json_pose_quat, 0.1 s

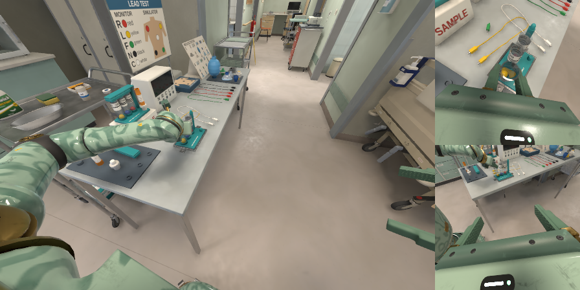R 416 -215 257, 36 82 -44, 93 -32 17, 110. L 569 369 107, 66 37 -65, 49 -87 -1, 31. Base. Camera 186 32 493, 66 28 -70, 39 -92 0
{"right": {"position": [0.416, -0.215, 0.257], "rotation": [0.244, -0.666, -0.528, -0.467], "gripper": 0.110}, "left": {"position": [0.569, 0.369, 0.107], "rotation": [0.109, -0.880, -0.226, -0.404], "gripper": 0.031}, "base": [0.000, 0.000, 0.000]}

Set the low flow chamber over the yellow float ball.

{"left": {"position": [0.572, 0.371, 0.105], "gripper": 0.000}}
